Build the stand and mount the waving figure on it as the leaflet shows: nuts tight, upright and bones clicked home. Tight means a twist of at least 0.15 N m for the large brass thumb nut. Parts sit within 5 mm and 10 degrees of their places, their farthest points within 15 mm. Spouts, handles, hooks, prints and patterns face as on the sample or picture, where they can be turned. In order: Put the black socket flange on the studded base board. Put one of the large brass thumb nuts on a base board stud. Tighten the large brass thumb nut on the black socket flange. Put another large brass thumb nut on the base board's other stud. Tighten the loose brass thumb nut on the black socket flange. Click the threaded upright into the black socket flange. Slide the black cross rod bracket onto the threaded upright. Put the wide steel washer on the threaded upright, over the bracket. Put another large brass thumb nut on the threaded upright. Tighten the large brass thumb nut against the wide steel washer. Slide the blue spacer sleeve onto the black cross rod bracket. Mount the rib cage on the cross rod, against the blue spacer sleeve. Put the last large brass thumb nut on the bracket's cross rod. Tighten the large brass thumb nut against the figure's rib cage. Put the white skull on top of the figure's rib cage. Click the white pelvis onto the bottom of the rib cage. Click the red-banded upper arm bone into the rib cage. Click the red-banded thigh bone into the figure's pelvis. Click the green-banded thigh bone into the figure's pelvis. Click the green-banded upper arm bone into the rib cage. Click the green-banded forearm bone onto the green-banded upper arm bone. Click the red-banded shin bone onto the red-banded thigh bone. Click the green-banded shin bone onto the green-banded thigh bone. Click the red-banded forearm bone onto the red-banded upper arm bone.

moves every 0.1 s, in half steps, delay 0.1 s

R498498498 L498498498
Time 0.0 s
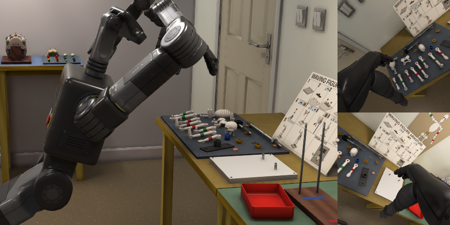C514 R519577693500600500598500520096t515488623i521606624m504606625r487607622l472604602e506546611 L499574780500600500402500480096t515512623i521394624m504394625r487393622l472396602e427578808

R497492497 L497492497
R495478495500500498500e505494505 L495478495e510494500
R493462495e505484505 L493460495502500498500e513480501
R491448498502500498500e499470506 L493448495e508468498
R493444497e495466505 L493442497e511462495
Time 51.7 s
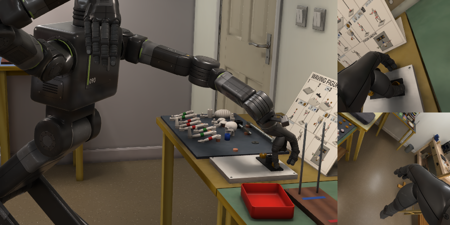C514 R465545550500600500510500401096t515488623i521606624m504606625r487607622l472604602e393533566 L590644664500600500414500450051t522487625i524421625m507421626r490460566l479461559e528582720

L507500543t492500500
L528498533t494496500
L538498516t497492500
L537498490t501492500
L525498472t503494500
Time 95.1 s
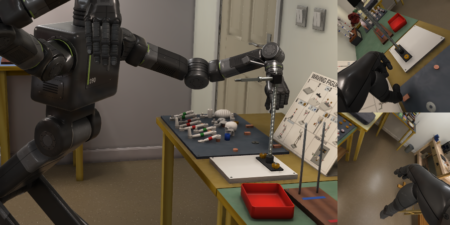C514 R465545550500600500510500401096t515488623i521606624m504606625r487607622l472604602e393533566 L586622721497600499496501600026t516482607i517426608m506456574r490460566l479461559e522595772

L473586573502512498500t501494499i501506498m500500498r500500498l500500499
L477582564502510498500t500499500i500501500m500501500r500501500l500500501
L481572551502508498500i499498501r500500501l500500501
L484562540501508496500m500500501r500500501
L487548525i500498500
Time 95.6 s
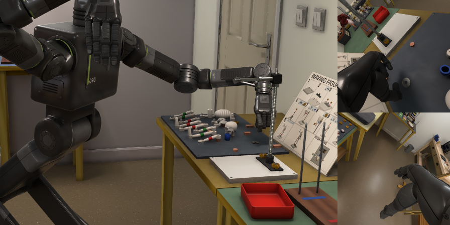C514 R465545550500600500510500401096t515488623i521606624m504606625r487607622l472604602e393533566 L581643736500600500505500600023t516480606i516427608m506457574r490460566l479461560e513602781

L492536512
L497520503
hold
hold
hold
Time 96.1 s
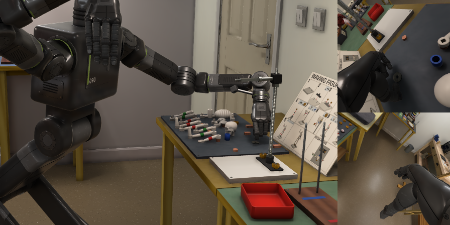C514 R465544550500600500510500401096t515488623i521606624m504606625r487607622l472604602e393533566 L580648738500600500506500600024t516480606i517426607m506456574r490460566l479461560e512603782

hold
hold
L500498498
hold
L500498498
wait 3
L498502500
L498506500
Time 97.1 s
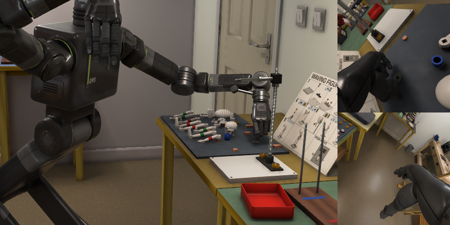C514 R465544550500600500510500401096t515488623i521606624m504606625r487607622l472604602e393533566 L581648737500600500506500600024t516480606i517426607m506456574r490460566l479461560e512604781

L498508500
L498508500
L498510500
L498510500
L498508502
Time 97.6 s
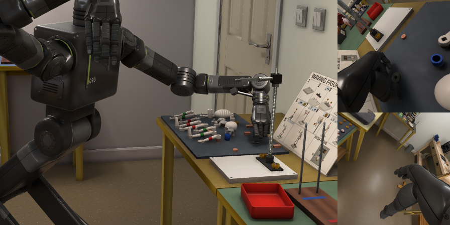C514 R465545550500600500510500401096t515488623i521606624m504606625r487607622l472604602e393533566 L580651737500600500506500600024t516480606i517426607m506456574r490460566l479461560e512605781

L498506502
L500506500
L500504500
L500502500
L498502500
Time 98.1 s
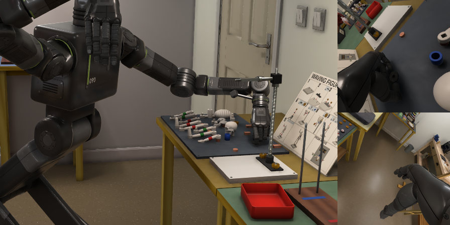C514 R465545550500600500510500401096t515488623i521606624m504606625r487607622l472604602e393533566 L580653738500600500506500600024t516480606i517426607m506456574r490460566l479461560e512605780

L498504500
L498504500i500500501
L498498500
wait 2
Li499500501
hold
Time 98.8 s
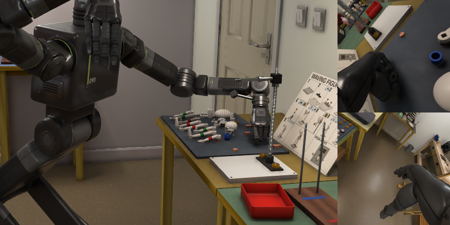C514 R465545550500600500510500401096t515488623i521606624m504606625r487607622l472604602e393533566 L580653737500600500506500600023t516480606i516427608m506456574r490460566l479461560e512605780

hold
Lt501495500i501505500
hold
Li501505500
Lt500497500i500505500
Lt500498500i500505500
Lt500498500i500505500
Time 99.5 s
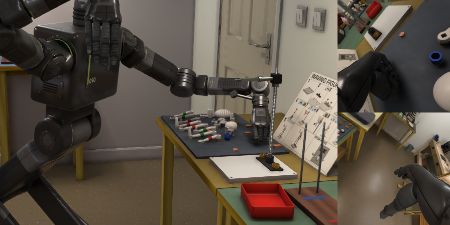C514 R465545550500600500510500401096t515488623i521606624m504606625r487607622l472604602e393533566 L580653737500600500506500600014t517474606i517434607m506456574r490460566l479461560e512605780

Lt501497500i501505500
Lt500500499i500501500
Lt500497498i500503498m500500498r500500497l500500498
Lm500500497l501500497
Lt500496499i501504499m500500497r500500497
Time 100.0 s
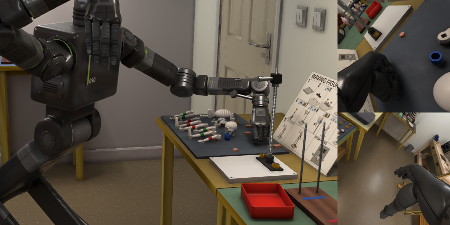C514 R465545550500600500510500401096t515488623i521606624m504606625r487607622l472604602e393533566 L580653737500600500506500600013t517473606i518436607m507456573r490460565l478461559e512605780

Li501505499m500500497r500500497l501499497
Lm500500497r500500497
Lm500500497r500500497l500500498
Lm500500497r500500497l500500498
L500494500
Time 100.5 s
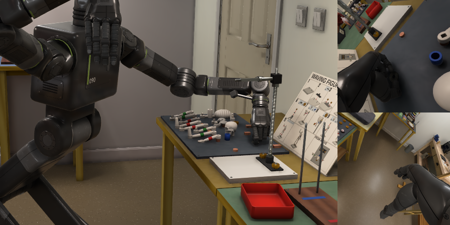C514 R465544550500600500510500401096t515488623i521606624m504606625r487607622l472604602e393533566 L580653738500600500506500600012t517473607i518435608m507456568r490460560l479460555e512605780

L498484500m500500497r500499498l500499498
L500468498
L501454494500498500500
L505440485500496500500m500499499r500499499
L507432476498492502500
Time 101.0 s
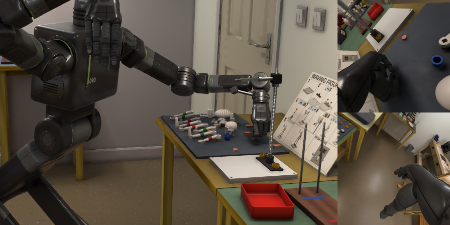C514 R465544550500600500510500401096t515488623i521606624m504606625r487607622l472604602e393533566 L581646736500600500505500600012t517473607i518435608m507456565r490459558l479459553e513603781

L511422465498488502500
L512412454498486502500
L515400446500486502500
L513392440500484502500
L513388436498482502500
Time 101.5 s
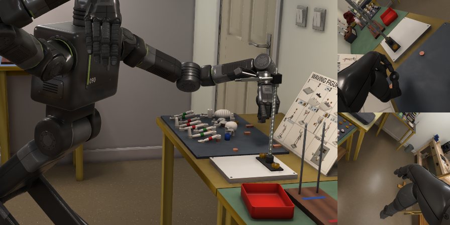C514 R465544550500600500510500401096t515488623i521606624m504606625r487607622l472604602e393533566 L584624725498600500494500600012t517473607i518435608m507455564r490458557l479459552e520596775

L512386432498482500500
L510388432498482500500
L508390433498482498500
L506390433498482498500
L503392432500482498500
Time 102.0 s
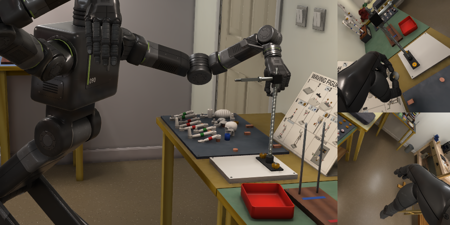C514 R465545550500600500510500401096t515488623i521606624m504606625r487607622l472604602e393533566 L587596708498600498478501598012t517473607i518435608m507455564r490458557l479459552e528585763

L501396432500480498500
L498406433500482498500
L494418436500482498500
L490430437500484498500
L487446439500486500500
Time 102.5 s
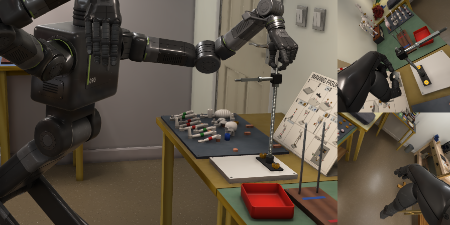C514 R465545550500600500510500401096t515488623i521606624m504606625r487607622l472604602e393533566 L587571690499600498462502592012t517473607i518435608m507455564r490458557l479459552e533571749

L483462440502486500500
L482480447504486499500
L483494450503488497500
L488506466502492498500
L493518485
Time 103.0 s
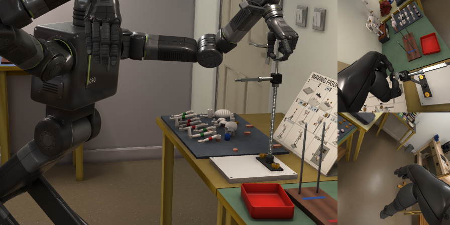C514 R465545550500600500510500401096t515488623i521606624m504606625r487607622l472604602e393533566 L583565675500600500451500587012t517473607i518435608m507455564r490458557l479459552e534568740

L498520500e500510510
Le500504510
L499502504500500500500
hold
hold
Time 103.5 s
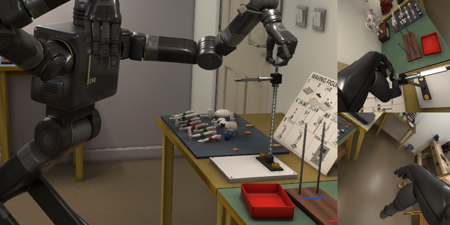C514 R465545550500600500510500401096t515488623i521606624m504606625r487607622l472604602e393533566 L582569674500600500451500587012t517473607i518435608m507455564r490458557l479459552e534569741

hold
hold
L499498506
hold
hold
hold
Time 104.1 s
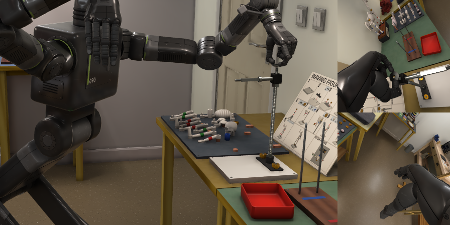C514 R465545550500600500510500401096t515488623i521606624m504606625r487607622l472604602e393533566 L582569674500600501451500587012t517473607i518435608m507455564r490458557l479459552e534569741

L498498502498500502500
L500502502495500507500
L503506503492500512500
L501508504
L499508504
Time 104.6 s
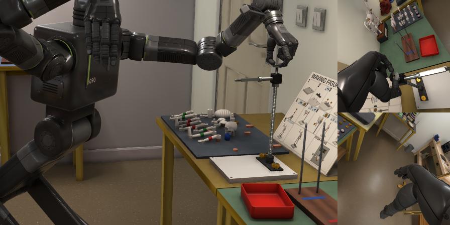C514 R465545550500600500510500401096t515488623i521606624m504606625r487607622l472604602e393533566 L583570674494600497451500587012t517473607i518435608m507455564r490458557l479459552e534570741

L498508502
L498508502
L498508502
L498510502
L498510502
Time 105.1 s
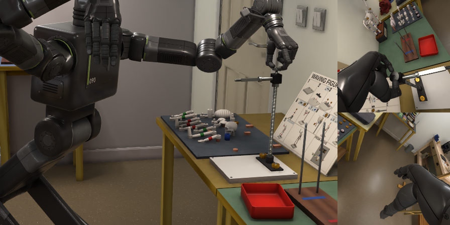C514 R465545550500600500510500401096t515488623i521606624m504606625r487607622l472604602e393533566 L582573674494600497451500587012t517473607i518435608m507455564r490458557l479459552e533572742

L498510502
L499508504
L499508504
L498508502
L500508502
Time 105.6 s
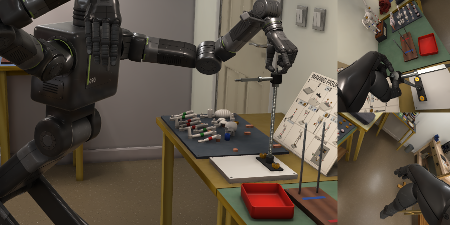C514 R465545550500600500510500401096t515488623i521606624m504606625r487607622l472604602e393533566 L582575674495600497451500587012t517473607i518435608m507455564r490458557l479459552e533574742

L498498502
hold
hold
hold
hold
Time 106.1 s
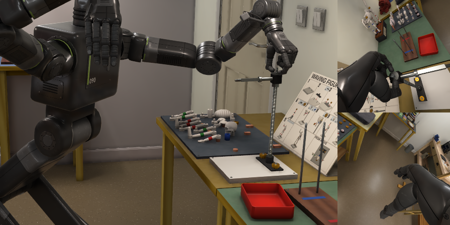C514 R465545550500600500510500401096t515488623i521606624m504606625r487607622l472604602e393533566 L582575674494600497451500587012t517473607i518435608m507455564r490458557l479459552e533574742

hold
Lt500498499r499499500
Lt500501503i500500505m500502505
Lt502511513i499486515m499500527r500500501
Lt499526517i501469517m498474553r500501504l500500502
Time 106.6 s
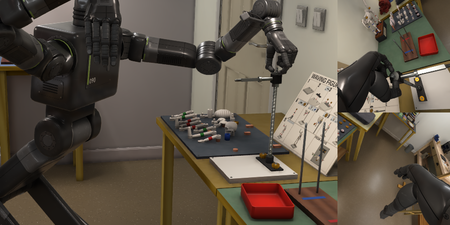C514 R465545550500600500510500401096t515488623i521606624m504606625r487607622l472604602e393533566 L582575674495600497451500587012t517474609i518436611m507457568r490458558l478459552e533574742

Lt498534511i502460511m499447552l500500503
L502506502t500525504i505475502m501442530l500501503
Lt499513499i505492499m501453513r500502504l501502504
Lt499505499i504496499m501477501l501501504
Lt498503499m501493499r500501503l501501503
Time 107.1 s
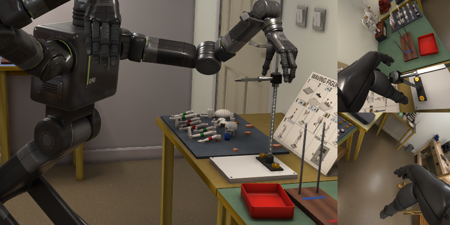C514 R465545550500600500510500401096t515488623i521606624m504606625r487607622l472604602e393533566 L583576674494600497451500587096t516510624i523397625m506396625r490461564l479461558e533574742

hold
Lm500499500r500499501l500500501
L498492502t500497501i500507501m500504500r500499501
L500480502t500492501i500512501m500510500
L506470507500498500500t500488501i500514500m500513500
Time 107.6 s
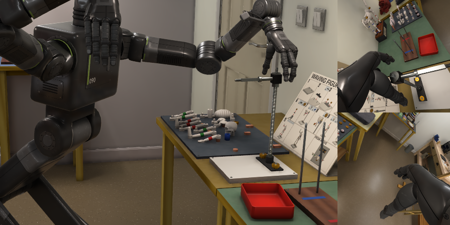C514 R465545550500600500510500401096t515488623i521606624m504606625r487607622l472604602e393533566 L583574674494600497451500587093t515509624i524402625m506399625r490460566l479461560e533573742

L522480524498488500500t500488500i500512500m500513500
L534502544498478498500t500489500i500512500m500512500
L535532568500470498500t500488500i500513500m500512500
L523554587502466498500t500486500i500512500m500512500
L505566597502468498500t500488500i500510500m500512500
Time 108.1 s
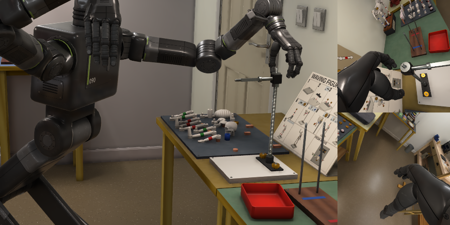C514 R465545550500600500510500401096t515488623i521606624m504606625r487607622l472604602e393533566 L590577687496600496434500576053t515489624i524423625m506419625r490460566l479461560e532576750

L487568601502472500500t500490500i500505500m500510500
L475566602502474500500t500497500i500503500m500505500
L471566601504474501500t500497500m500503500
L469564599504474501500t500501500m500501500
L467564599502474502500t500496499i500502499m500503499r500500499l500500499
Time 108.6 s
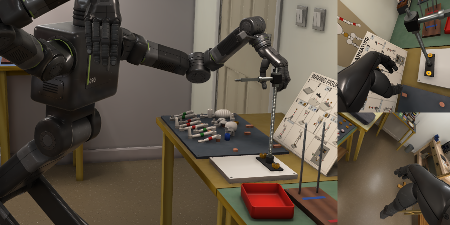C514 R465544550500600500510500401096t515488623i521606624m504606625r487607622l472604602e393533566 L585595712498600498418499557036t515480624i524429625m506429625r490460566l479461560e522590775

L465564600502476500500t500497500i500501500m500501500r501500500
L464564598502476500500t500497500i500501500r500500499
L464564598502476502500t500494499i500503500m500502500r500500498l500499498e423490597
L462564596502476502500t499500500i500499500m500499500r499500500l500500501
L463562594502478500500t500501500r500500501
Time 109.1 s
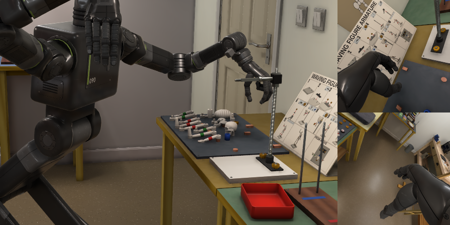C514 R465544550500600500510500401096t515488623i521606624m504606625r487607622l472604602e393533566 L576612738498600499407499537029t515475624i524431625m506431625r490460565l478461558e503591801

L464560590502478500500e421408587
L467556581502480500500e438344573
Re500500500 L469552572502482500500e460318542
L470552568502482500500e478344511
L471552572500480500500
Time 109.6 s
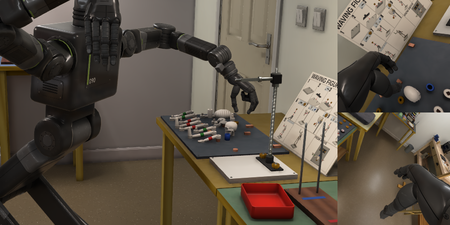C514 R465544550500600500510500401096t515488623i521606624m504606625r487607622l472604602e393533566 L568627759500600500402500520033t515477624i524429625m506429625r490460566l478461560e489556816

L471556564500480500500
L477552554500482498500
L484546538500486498500
L492538520500492500500
L497528507
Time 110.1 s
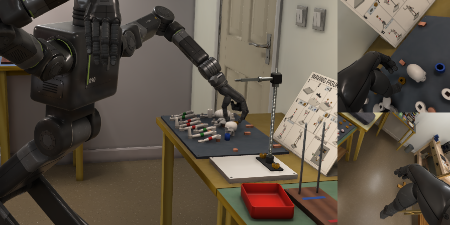C514 R465544550500600500510500401096t515488623i521606624m504606625r487607622l472604602e393533566 L562640771500600499400500507033t515477624i524429625m506429625r490460566l478461560e487549816

L498514502
hold
hold
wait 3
L502498498
L501498496
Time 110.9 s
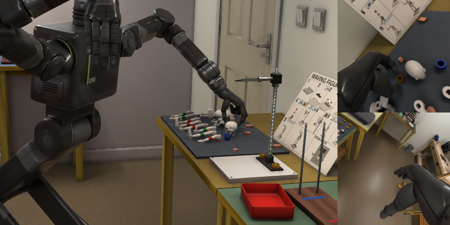C514 R465544550500600500510500401096t515488623i521606624m504606625r487607622l472604602e393533566 L562642771500600500400500507033t515477624i524429625m506429625r490460566l478461560e487551816

L502500498
hold
hold
L500510498
L498522498500498500500t500499500i500502500m500502500
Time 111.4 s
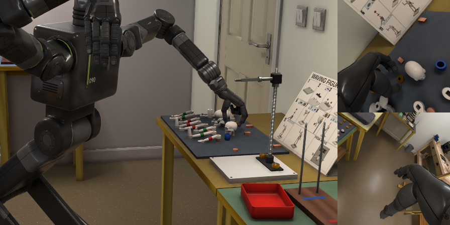C514 R465544550500600500510500401096t515488623i521606624m504606625r487607622l472604602e393533566 L563642771500600500400500507033t515477624i524429625m506429625r490460566l478461560e487552816

L498528500t500497500i500501500l501500499
L500524500t500499500l501500500
L500514500t500496500i500502500m500502500l500500499
L500506498t500491498i499505499m500504499r500500497l500500498
Lt500501500i500500501m500499500r500500501l500500501
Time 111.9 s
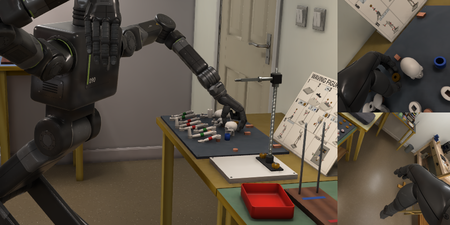C514 R465544550500600500510500401096t515488623i521606624m504606625r487607622l472604602e393533566 L562648771500600500400500506027t515473624i524431625m506432625r490460566l479461559e488557816

Lt500501501i500501501m500501501r500500501l500500501
Lt500500501i500503500m500504500
Li500506499m500505500
Lt500495500i500506500m500505500
Lt500501500m500505500
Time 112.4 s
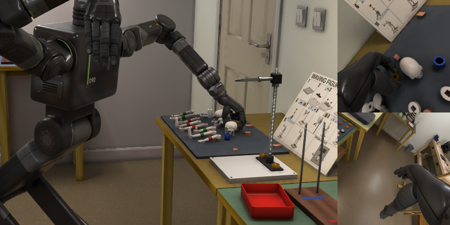C514 R465544550500600500510500401096t515488623i521606624m504606625r487607622l472604602e393533566 L562648771500600500400500506020t515471624i524436625m506436625r490460566l478461560e488557816

Lt500497499i500500499m500501499
Lt501489497i499502498m500503498r500500498l500500498
Lt501482495i499505498m499505497r500500497l501500497
L500498500t501483495i499507498m499507497r500500497
Li499508498m500508497r500500497l501499497
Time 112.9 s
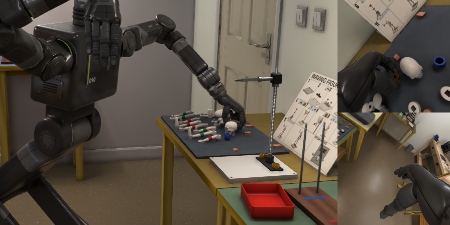C514 R465544550500600500510500401096t515488623i521606624m504606625r487607622l472604602e393533566 L562648771500600500400500506017t516469624i523437625m506437625r490460564l479461558e488557816

Li499509498r500500497
Lm500508497r500500497l500500498
Lr500500497l500500498
L500496500
L500480500r500499497l500499498
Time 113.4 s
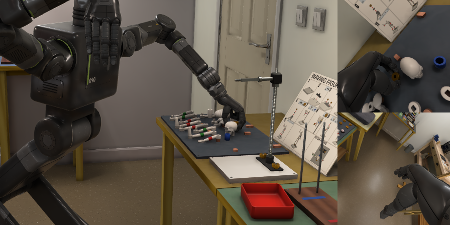C514 R465544550500600500510500401096t515488623i521606624m504606625r487607622l472604602e393533566 L562648771500600500400500506017t516469624i524437625m506437625r490460559l479460554e488556816

L502460498
L511436494502498500500
L521420483502494498500r499499499l500499499
L528408461502492498500
L531406438500492500500
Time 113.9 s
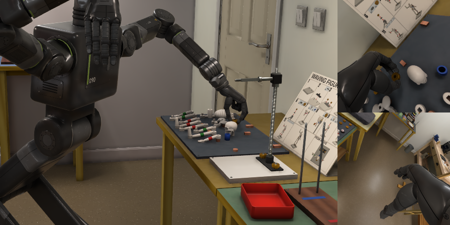C514 R465544550500600500510500401096t515488623i521606624m504606625r487607622l472604602e393533566 L565634769501600501400501503017t516469624i524438625m506437625r490459557l478459552e487551816

L530412422498494500500r500498499l500499499
L527416416496494501500
L524420415496492501500
L523420407496492501500
L521418399498494500500
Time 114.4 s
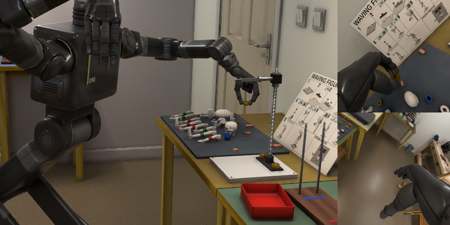C514 R465544550500600500510500401096t515488623i521606624m504606625r487607622l472604602e393533566 L572612748501600498400501497017t516469624i524438625m506437625r490457556l478458551e501586805

L519418400500494500500
L519418402500494500500
L517418402498494500500e582474398
L515418402498494500500e571438415
L514416405498492500500e559412426
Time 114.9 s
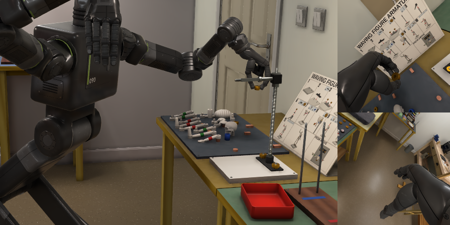C514 R465545550500600500510500401096t515488623i521606624m504606625r487607622l472604602e393533566 L577593724500600497400500492017t516469624i524438625m506437625r490457556l478458551e520588782

L514416405498492498500e550398428
L512416403500492498500e539392426
L511420401500492498500e528390422
L509420402500490498500e516386417
L506430407500490500500e504396417
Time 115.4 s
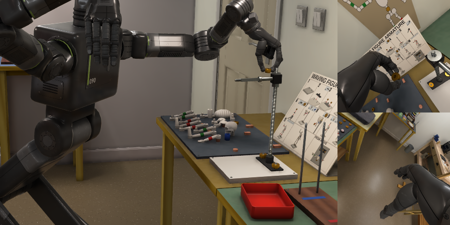C514 R465544550500600500510500401096t515488623i521606624m504606625r487607622l472604602e393533566 L581571696500600497401500484017t516469624i524438625m506437625r490457556l478458551e532557757

L505442413502490500500e498418408
L503460421504490499500
L502482434504490499500
L501502459502494500500
L500516484
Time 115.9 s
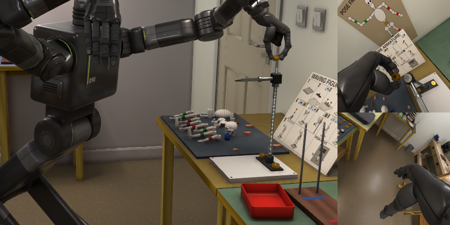C514 R465545550500600500510500401096t515488623i521606624m504606625r487607622l472604602e393532566 L582560675500600500403500475017t516469624i524438625m506437625r490457556l478458551e531544736

L500516500
hold
L498498502
hold
hold
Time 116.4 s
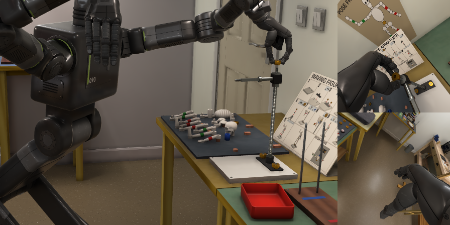C514 R465545550500600500510500401096t515488623i521606624m504606625r487607622l472604602e393532566 L582563674500600500403500475017t516469624i524438625m506437625r490457556l478458551e532546736

hold
L499498506
L498498509
Li498509497
hold
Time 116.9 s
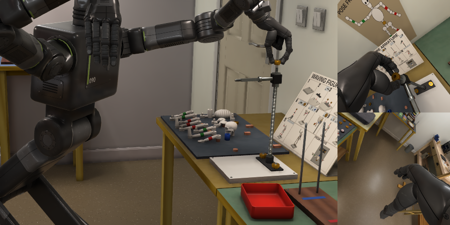C514 R465545550500600500510500401096t515488623i521606624m504606625r487607622l472604602e393532566 L582563674500600500403500475017t516469624i524438625m506437625r490457556l478458551e532546737

hold
L498500502
L498504502498500498500
L498506502497500497500
L500508502
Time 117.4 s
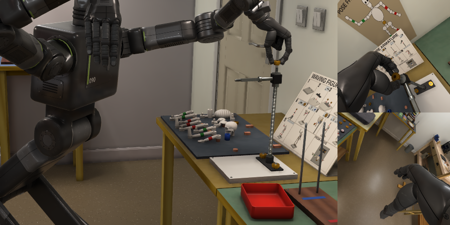C514 R465545550500600500510500401096t515488623i521606624m504606625r487607622l472604602e393532566 L582564674501600499403501475017t515469624i523438625m506437625r490457556l478458551e532547738

L500508502
L498508502
L499508504
L499508504
L498510502
